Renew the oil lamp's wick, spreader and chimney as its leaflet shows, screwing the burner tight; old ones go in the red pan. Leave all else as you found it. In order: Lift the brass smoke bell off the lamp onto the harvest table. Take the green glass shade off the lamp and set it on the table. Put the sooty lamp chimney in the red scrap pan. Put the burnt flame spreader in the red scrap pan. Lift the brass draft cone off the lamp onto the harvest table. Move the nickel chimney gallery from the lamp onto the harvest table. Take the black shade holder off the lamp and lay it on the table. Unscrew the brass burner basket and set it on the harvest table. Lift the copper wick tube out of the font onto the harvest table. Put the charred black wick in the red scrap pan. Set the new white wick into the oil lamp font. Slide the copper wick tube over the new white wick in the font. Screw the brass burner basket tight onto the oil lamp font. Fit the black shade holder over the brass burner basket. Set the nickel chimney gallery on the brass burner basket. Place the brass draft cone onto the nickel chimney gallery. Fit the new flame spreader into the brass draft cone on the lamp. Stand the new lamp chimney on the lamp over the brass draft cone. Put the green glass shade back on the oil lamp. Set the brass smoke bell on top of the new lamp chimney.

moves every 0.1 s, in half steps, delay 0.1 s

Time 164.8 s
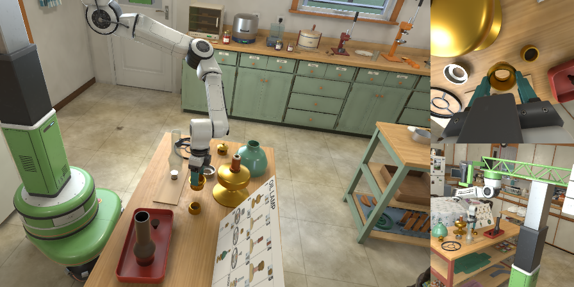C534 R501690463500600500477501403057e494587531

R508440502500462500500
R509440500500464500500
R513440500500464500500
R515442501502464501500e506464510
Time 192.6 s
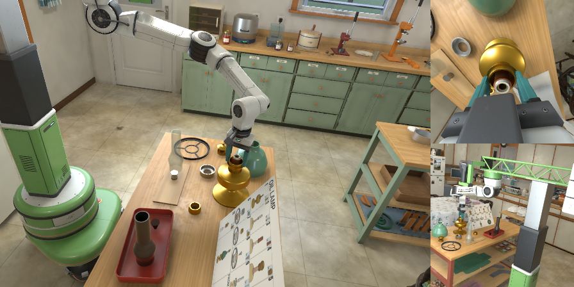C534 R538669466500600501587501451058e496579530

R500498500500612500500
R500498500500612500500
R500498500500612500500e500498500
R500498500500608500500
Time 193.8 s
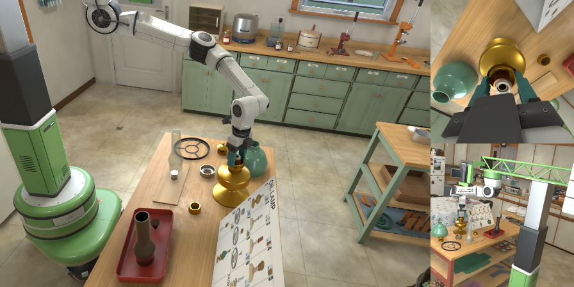C534 R538669467500600500431500427058e496580531

R500500500500530500500
R500500500500520500500
R498500499500516500500
R500500500500498500500
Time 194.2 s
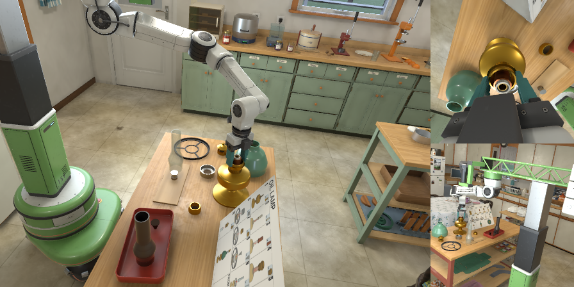C534 R538669467500600500417500444058e496579531

hold
R499500502500498500500
hold
hold
R500500500500510500500
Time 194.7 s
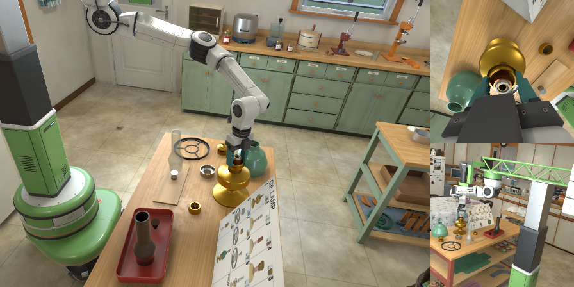C534 R538669466500600500417500444058e496580531

R500500500500520500500
R500498500500524500500
R499498502500524500500
R499498502500520500500
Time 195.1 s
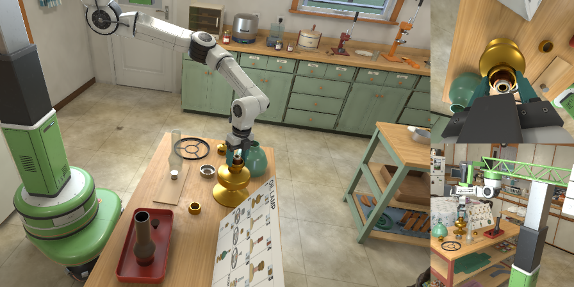C534 R538669466500600500413500450059e496580531

R500500500500516500500
hold
hold
R500500500501504498515
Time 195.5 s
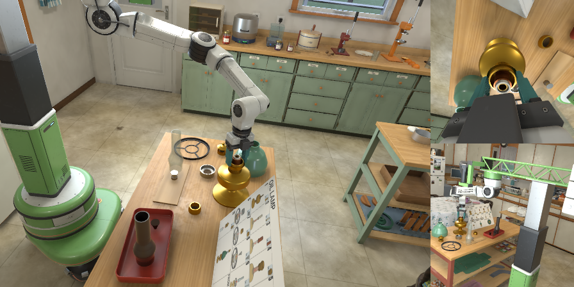C534 R538669466500600500409500457059e496580531

hold
hold
hold
hold
hold
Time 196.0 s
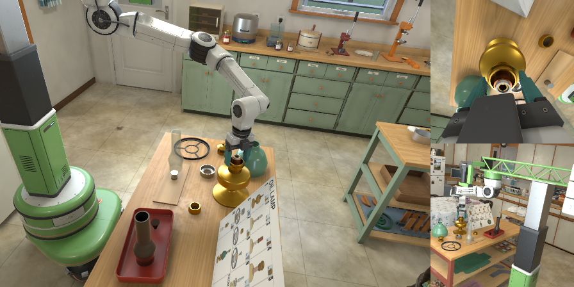C534 R538669466500600500409500458074e496580531

R498498499500502500500
hold
hold
hold
R499482502
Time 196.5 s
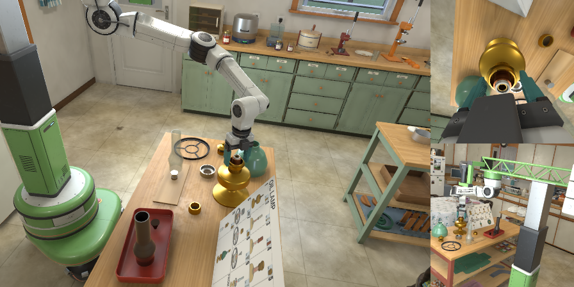C534 R538669466500600500409500459074e496580531

R499462502500500500512e506472510
R502438501e507458512
R498428504500498500500e506454519
R485450522500490500500e503464535
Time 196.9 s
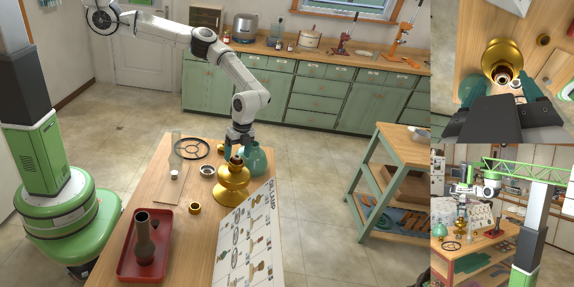C534 R538662467501600500409501459074e497575533

R471486546500482500500e499482557
R458516566499474502500e493498572
R450532578499468502500e487502585
R448542584500466500500
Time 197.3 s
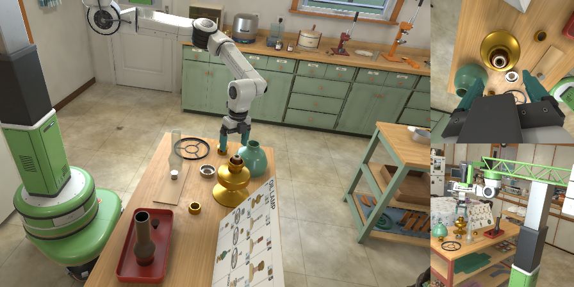C534 R532657475501600500414500448086e497570544

R447548585500466500500
R448548584499466502500
R448550584501466503500e471512573
R449550582502466501500
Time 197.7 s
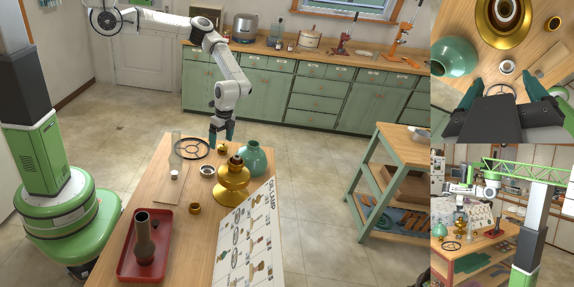C534 R519668496501600500433500426086e490573566

R449550582500466500500
R449554582499466502500
R449552582500466500500e458522562
R450554580500466500500e455522560
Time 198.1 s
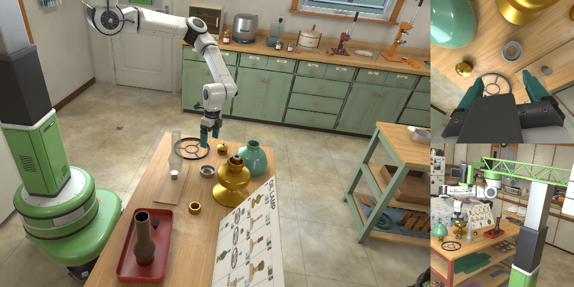C534 R510678511500600500451500413086e484577577

R450554580500466500500e452524557
R450556578500466500500e448528555
R451558576500466500500e447530550
R456558572502468501500
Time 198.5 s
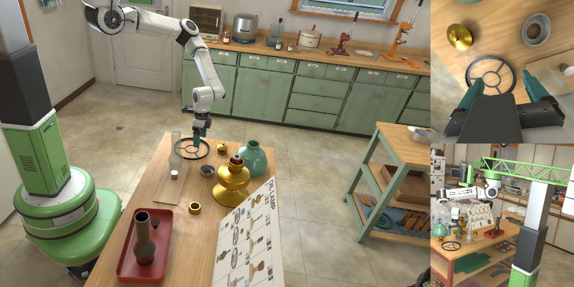C534 R499690529501600500475500403086e473582590

R462556564500472500500e440544540
R474546543500478500500e440552531
R484534523500486500500e461538516
R493518510e485518504
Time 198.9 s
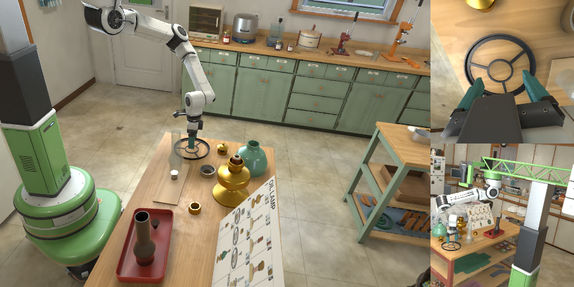C534 R491702542500600500496500400086e461591599

R498506504500498500500
hold
hold
R501506498
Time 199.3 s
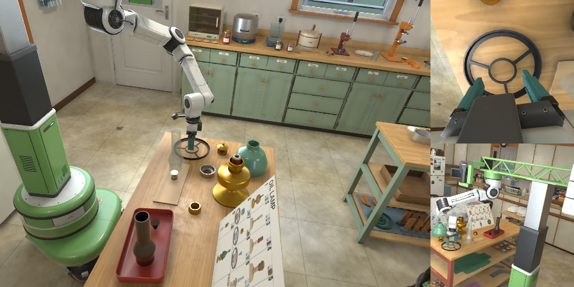C534 R490704543500600500499500400086e459594599

R499514497502500501500
R498524499
R500532500
R500528500
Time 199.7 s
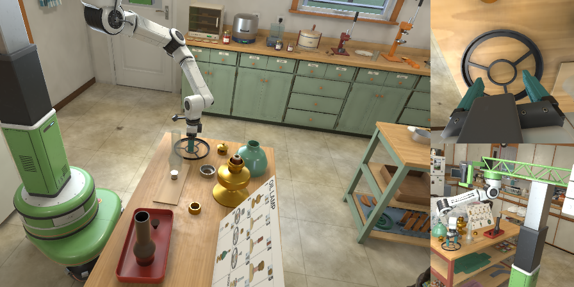C534 R490707543500600500499500400086e459596598

R500518500
R500508500
hold
hold
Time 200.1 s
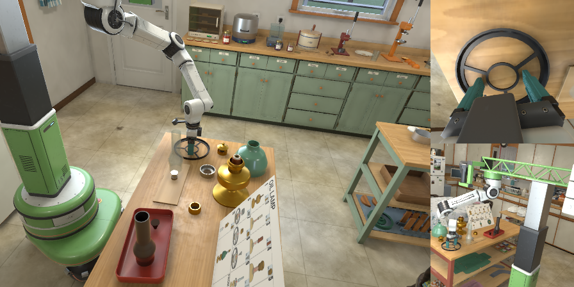C534 R490712543500600500499500400086e459599596

R500500500500500500479
hold
hold
hold
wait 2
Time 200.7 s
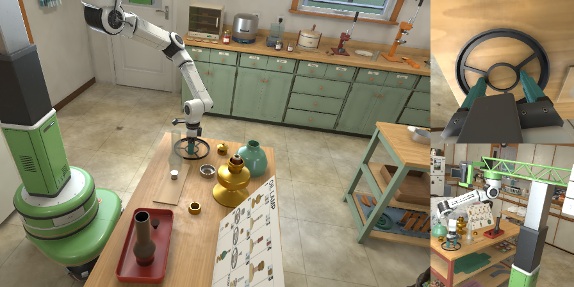C534 R490712543500600500499500400072e459599596

hold
hold
hold
R500498500500500500490
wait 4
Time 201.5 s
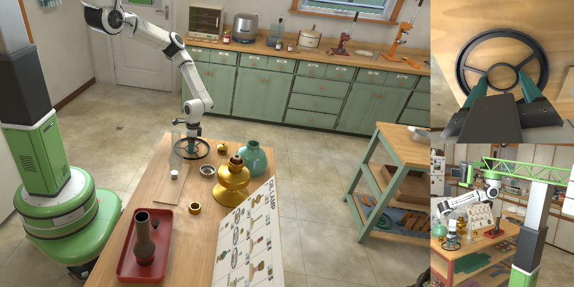C534 R490712543500600500499500400071e459599596

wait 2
R498484499
R502464496
R510440485e516462508
R518420469e529452501
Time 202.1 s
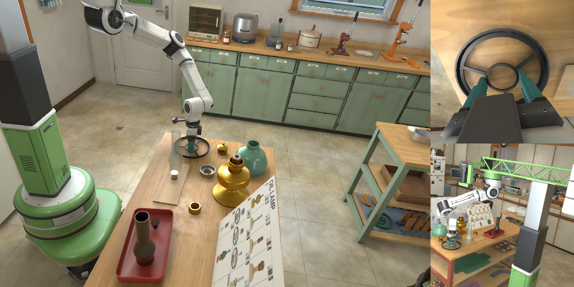C534 R490709543500600500499500400071e459597598

R527414453e537456489
R535418442e542464478
R541426435e546468469
R542428432e548472461
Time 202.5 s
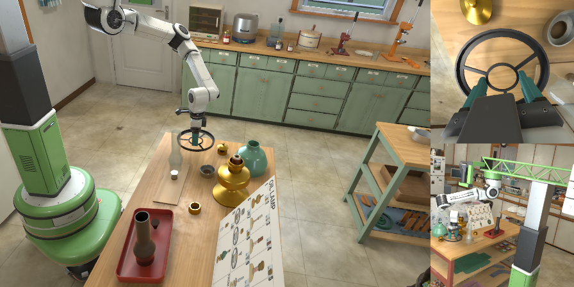C534 R496691533500600501499501400071e466588596

R543430430e548472457
R542434429e548474452
R544436428e547474450
R545436426e545476444
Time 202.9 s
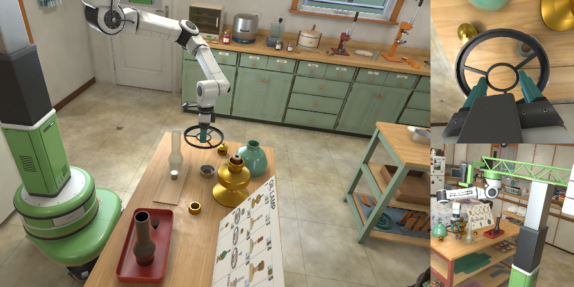C534 R505676518500600501499501400071e477582586

R546438425e543478441
R546440425e542474438
R547442423
R547442423
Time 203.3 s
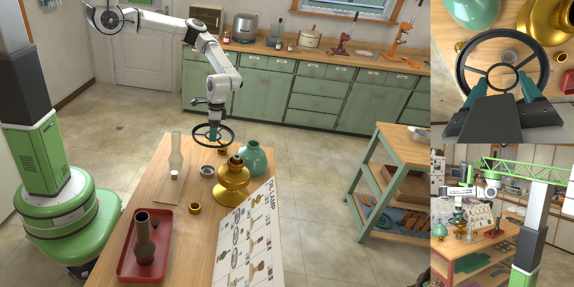C534 R515663502500600501499501400071e486576574

R548448421
R550452420e531480419
R550460416e528482411
R551474414e523494404
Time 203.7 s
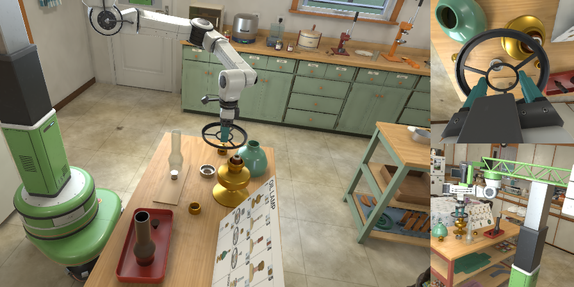C534 R526652485499600501499501400071e493572557

R547508423e515512407
R538538436
R523560462
R509566487
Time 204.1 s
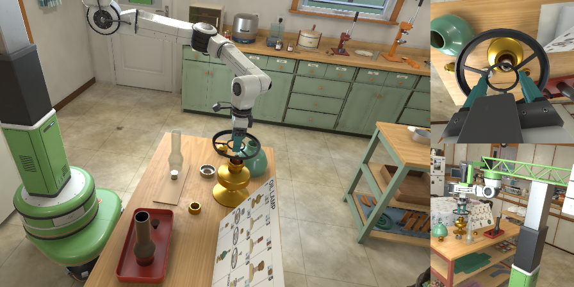C534 R536653468499600501499501400071e497574538

R503556499
R501540503
R499520502
hold
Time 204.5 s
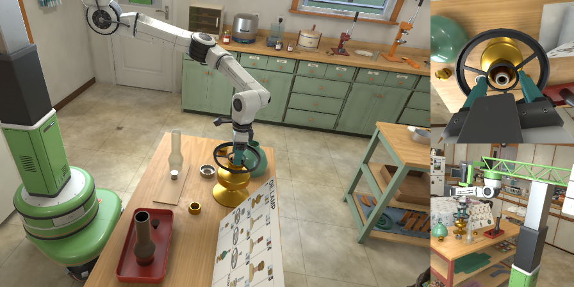C534 R537664466500600501499501400071e495582533

hold
R500500500
R500504500
R500506500
R499508502
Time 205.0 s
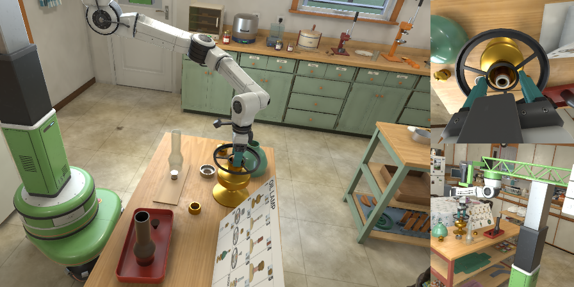C534 R537666467500600500499500400071e495582533

R499508502
R500508500
R500508500
R498508499
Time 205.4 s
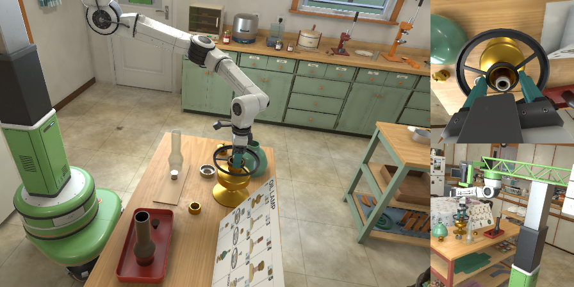C534 R537668467500600500499500400071e495584533

R498506499
R500504500
hold
hold
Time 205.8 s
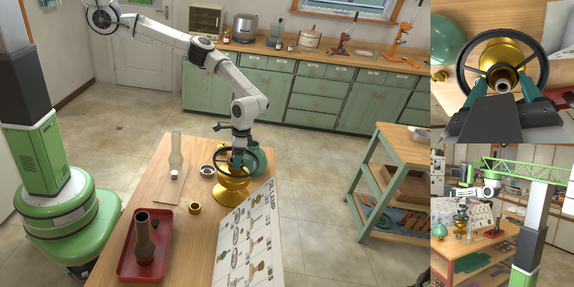C534 R537669467500600500499500400071e495585532

R498500499502500501515
hold
hold
hold
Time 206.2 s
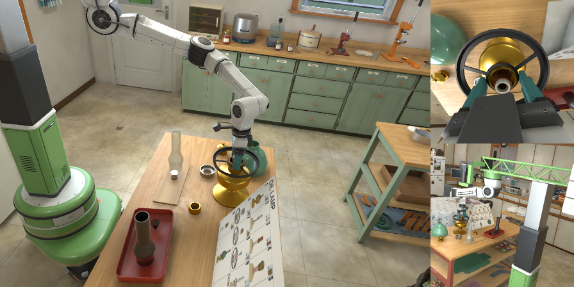C534 R537669467500600501499501400076e495585532

R500500500
hold
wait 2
R500482500e505484504
R500460500e506474510
